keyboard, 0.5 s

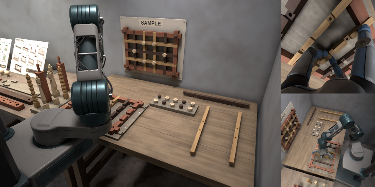R -255 564 944, -12 99 5, -88 -13 46, 9, tips 0 -14 157, 115 0 146, 0 14 157, -117 0 144. Base. Camera 1410, -1 48 87, 100 3 0

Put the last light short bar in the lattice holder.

> a3 f9 w1 k2 l4 x9 B 0 0 0.1
